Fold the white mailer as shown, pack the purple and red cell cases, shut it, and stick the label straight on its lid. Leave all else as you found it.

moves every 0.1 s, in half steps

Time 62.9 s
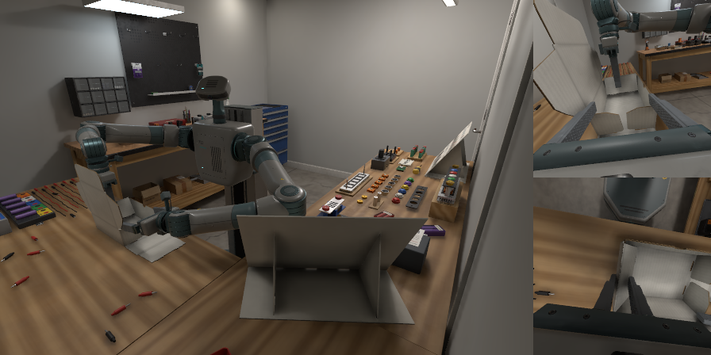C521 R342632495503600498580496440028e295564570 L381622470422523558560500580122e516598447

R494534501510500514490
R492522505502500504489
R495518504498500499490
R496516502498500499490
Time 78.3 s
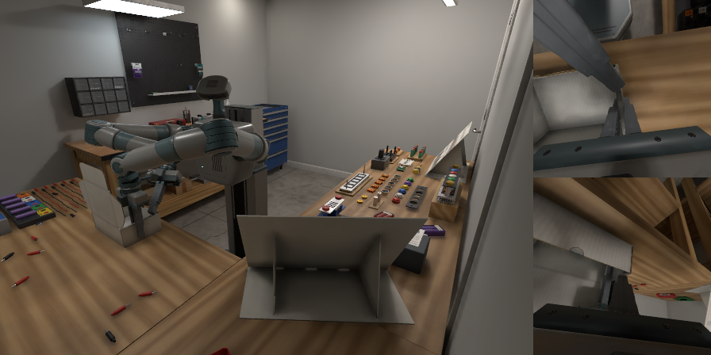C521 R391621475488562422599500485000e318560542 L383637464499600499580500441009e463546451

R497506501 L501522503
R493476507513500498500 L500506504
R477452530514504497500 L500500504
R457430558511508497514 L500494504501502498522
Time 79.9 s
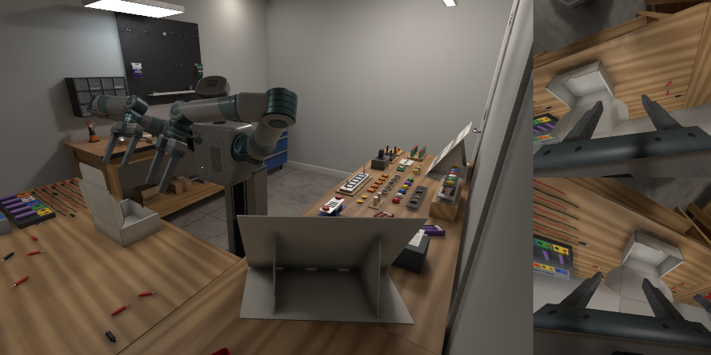C521 R342584515477579443593499462095e292539606 L405589464460585465567501426090e512526461

R458478526 L539462491482508517500
R479488515 L519480496
hold
hold
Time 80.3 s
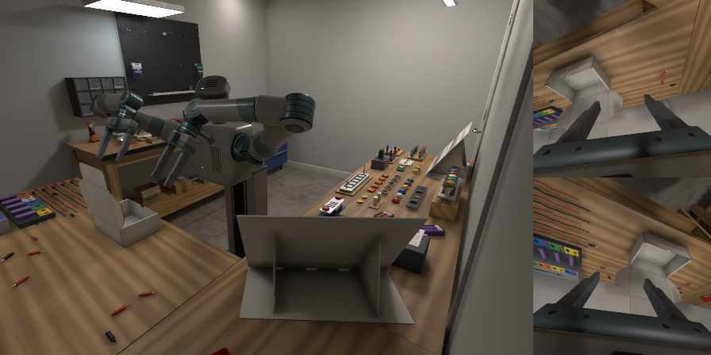C521 R337582518476580445592500460102e291539611 L410584462453579460564500424102e522530462

hold
hold
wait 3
R501500503 L503500502
L505500503
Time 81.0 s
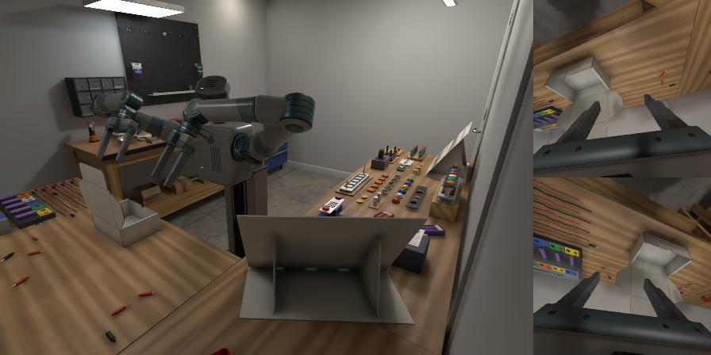C521 R337582518475580445591500460102e291539611 L410584462453579460565500424102e522529462

hold
hold
R501498503
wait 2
B500500502
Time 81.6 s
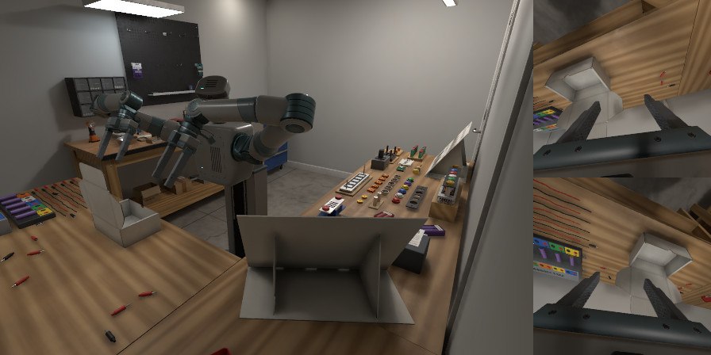C521 R337582518475580445591500460102e291539611 L410584462453579460565500424102e522530462

B500501506
B500503513
L502498501 B500505521
B501506529
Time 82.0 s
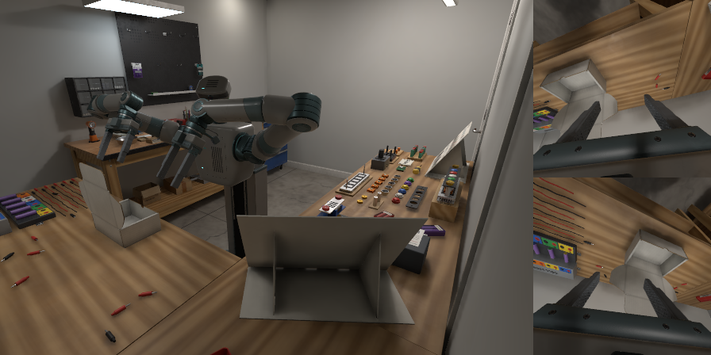C521 R341582513478580444593500464102e291539605 L417584460455579458568500427102e527530464

B501507536
B501508543
B500510549
B500511555
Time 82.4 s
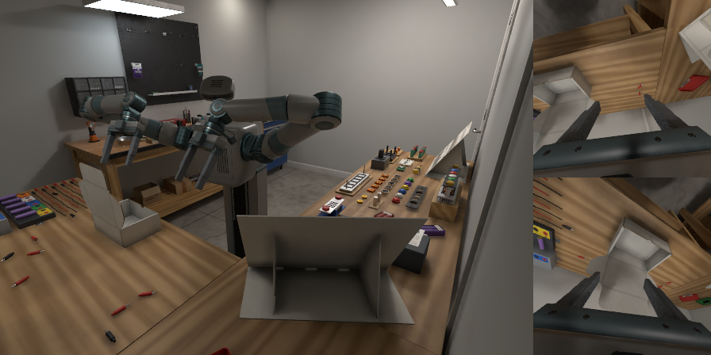C521 R356582498485580442597500476102e294539585 L437584455461579453577500436102e545530472

B501513561
B501514567
B501515572
B500515576
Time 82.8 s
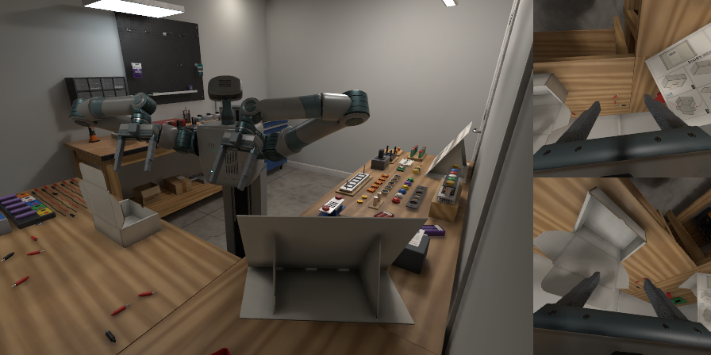C521 R381582478497580440600500495102e304539553 L470584452470579446587500452102e571530489

B500516580
R501498506500500500500 B500517583
B500517586
B501517588
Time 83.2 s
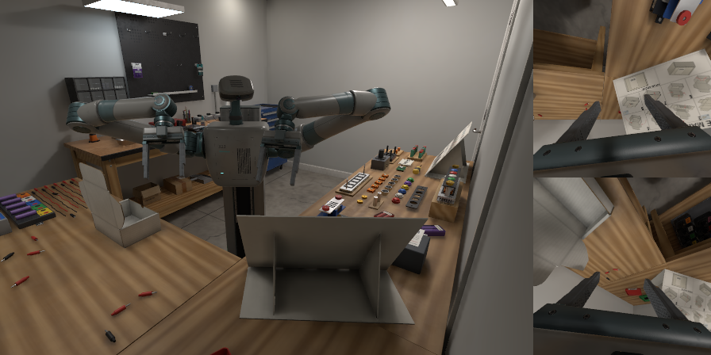C521 R413582464509580440599500515102e324539517 L504584457482579441596500471102e599530517

B501518589
B501518590
B500518590
B500518590
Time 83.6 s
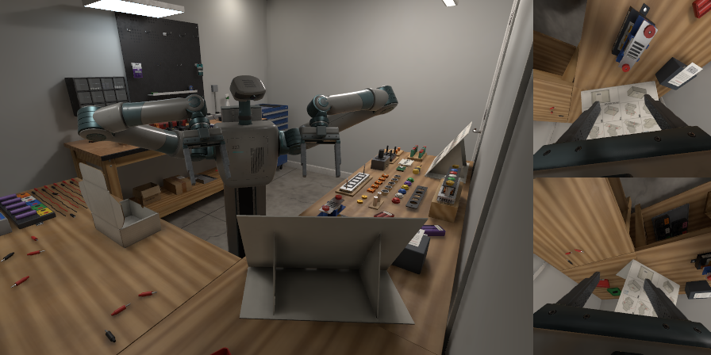C521 R459582455525580446590500543102e354539484 L549584474499579439600500499102e620530554

B500518588
B500518586
B500517584
B501516581
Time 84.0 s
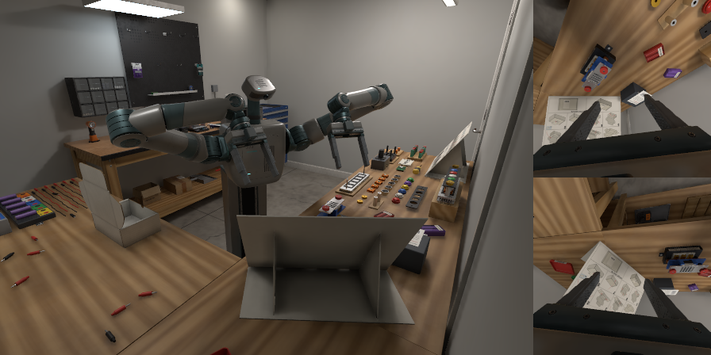C521 R499582458538580453577500563102e391539461 L582584498514579440597500523102e632530593

B501515578
B501515573
B500514568
B500513563
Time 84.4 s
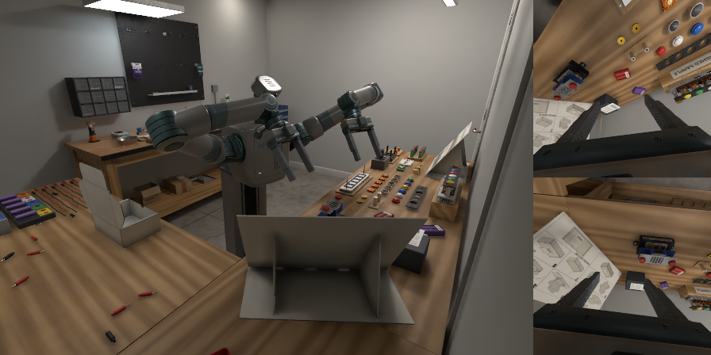C521 R532582468546580462563500578102e426539448 L605584524526579444591500542102e634530629

B500512558
B501511552
B501509545
B501507538
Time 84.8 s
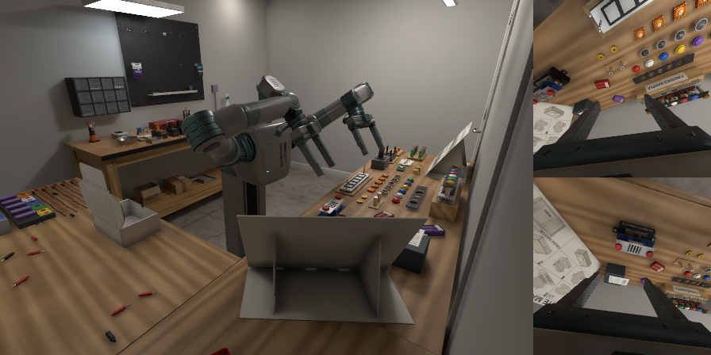C521 R553582479551580469551501586102e453539444 L617584545534579448584500555102e631530654

B500506531
B500505524
B500503517
B500502509
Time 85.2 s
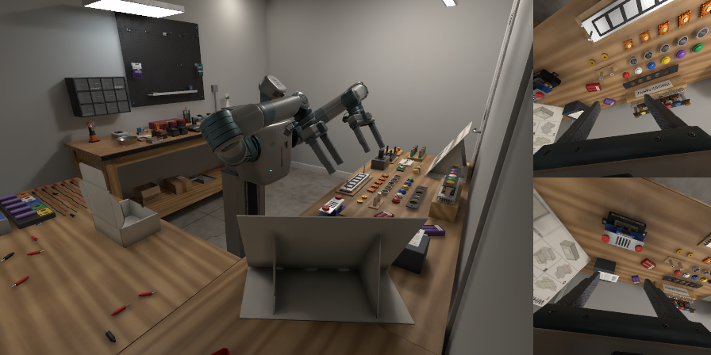C521 R561582485553580472545501589102e466539444 L622584555537579451580500560102e628530666

hold
hold
hold
hold
hold
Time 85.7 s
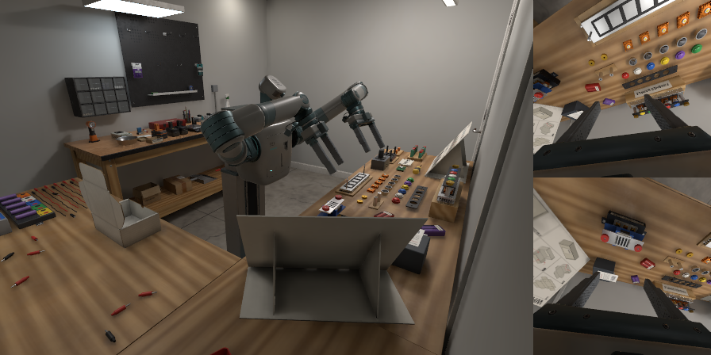C521 R562582485554580472545500589102e467539444 L622584555537579451580500560102e628530667

R522508507504504505500
R546518512510510511500
R582532520516518517500
R607544524520524522500
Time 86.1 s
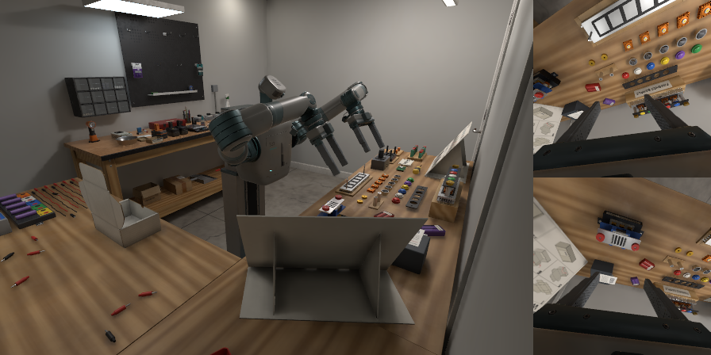C521 R567584486549583474549499587102e475538445 L621584555537579451580500560102e628530667

R625556530524528526500
R634568531526530530497e671510547
R635576532528530531500
R635584532527530529497
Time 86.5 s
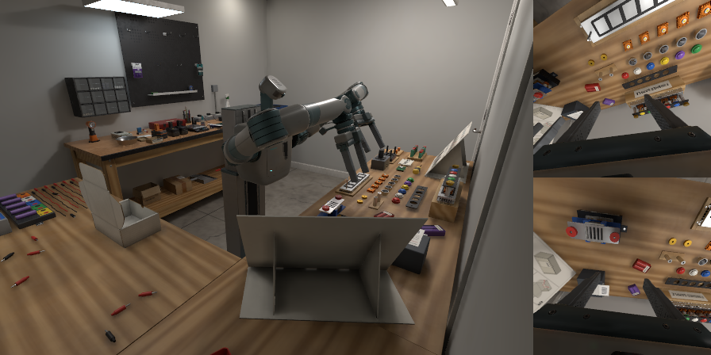C521 R588594491530593480563497578099e501539451 L622584555537579451580500560102e628530666

R629594531527532529500
R621602528527532529500
R603606524525530528500
R583604518523526524500
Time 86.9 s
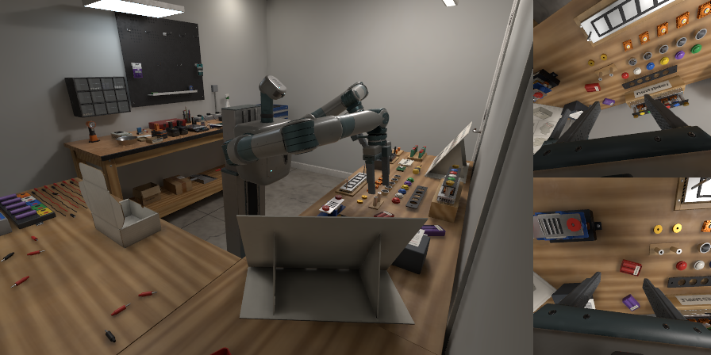C521 R608610495511599491576498565098e525548461 L622584555537579451580500560102e627530667

R554592512519522519500
R531576507515516514500
R513550501509510508500
hold
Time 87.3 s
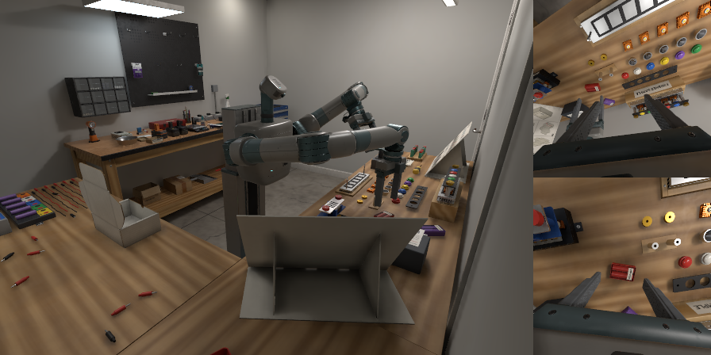C521 R615623497500600499582500557098e536558466 L622584555537579451580500560102e627530667

hold
hold
R497498501
hold
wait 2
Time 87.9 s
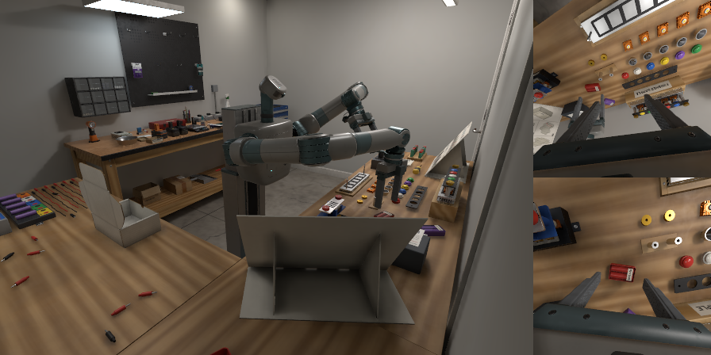C521 R616624497500600500582500557098e536559466 L622584555537579451580500560102e627530667

R496496500
hold
hold
R496532500
R496566500
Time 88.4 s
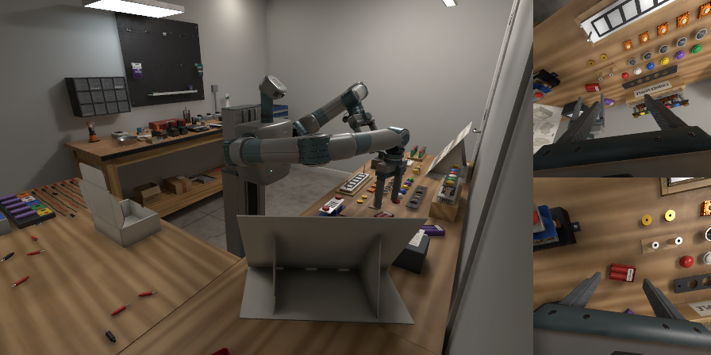C521 R615626497500600500582500557098e536559466 L622584555537579451580500560102e627530667

R494588499e505548492
R497580498e508544495
R497560498e502528497
R497540501e503520499
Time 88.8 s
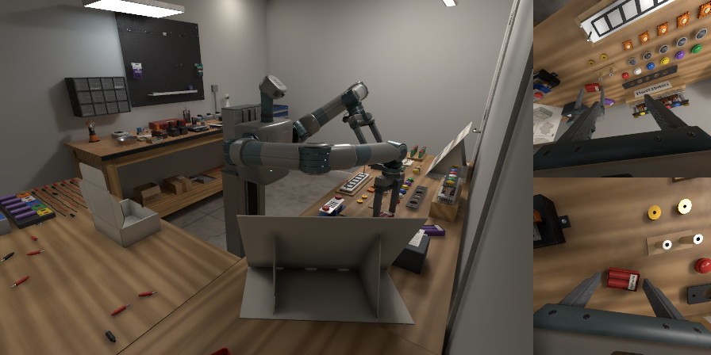C521 R615639497500600500582500557098e536566465 L622585555537579451580500560102e628529667

R497522501e506516501
R497510501500500500471e503508502
Re503506502
hold
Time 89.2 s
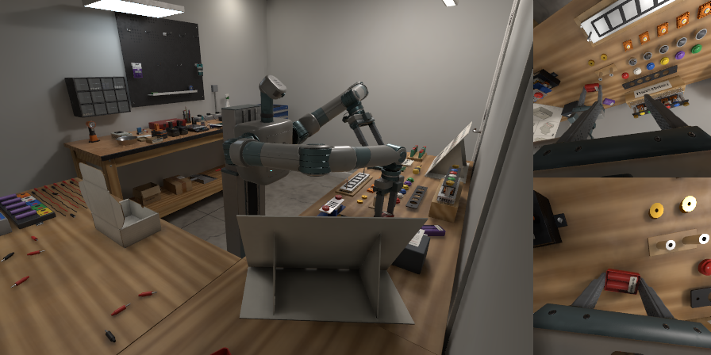C521 R615641497500600500582500557073e536567465 L622584555537579451580500560102e628530667

hold
R497494498
R496478500500500500495
R496452500
R493418500
R485392498
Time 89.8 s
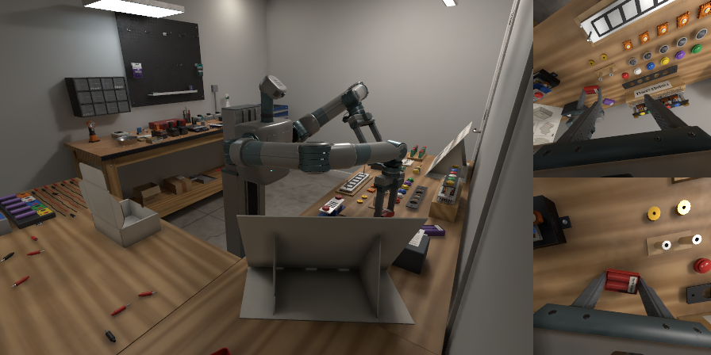C521 R615635497500600500582500557072e536564465 L622584555537579451580500560102e628529667

R473368495500496500500
R458352492500492500500 L498498496
R436348489500488500500 L503502476502494501500
R415354485500484500500 L510508450502486504497
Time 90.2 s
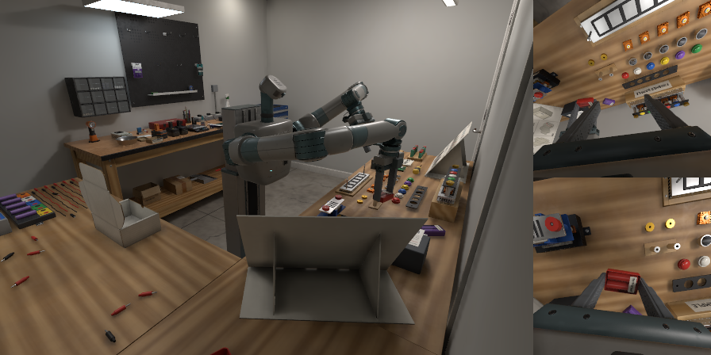C521 R610614496500600500581500559072e531553464 L622584554537579451580500561102e628529666

R388374480500484500500e413432462 L518516415503476507500
R368396474502482501500 L526522387505470508494
R350424473502484501500 L530530365506464509500e502466322
R338448470501482503500 L531534355505462510493e493474310
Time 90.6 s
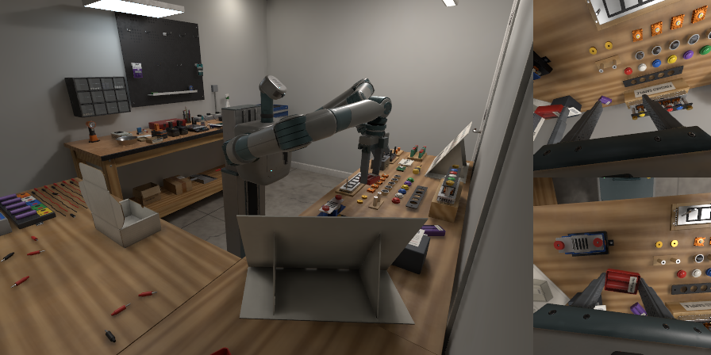C521 R592596492501600500575499566072e515543456 L626588539540582459570502572093e629524645

R330474470501482503500 L533540349505460510500
R330492470501482503500 L531544348505458510493
R340508473501484503500 L531550348505458510500
R357516477501486503500e379524456 L531552348505458510493
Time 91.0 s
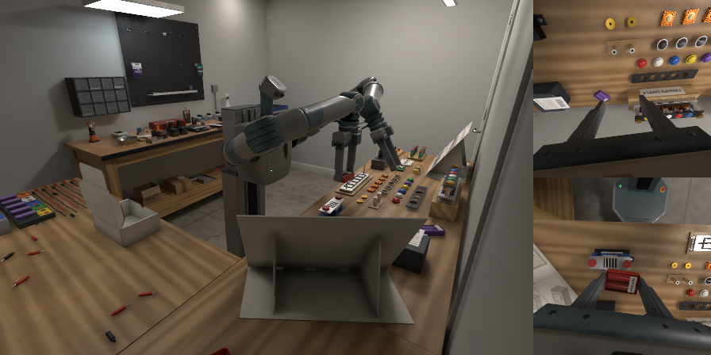C521 R566593487501600500568499573072e493543446 L631595515542586472552503586079e626523614

R384520482501488503500e400520468 L532558350505458510500
R411518487e422520477 L534562354504458509500
R445512494 L534570361504458509500
R471506498 L535576368504460509500
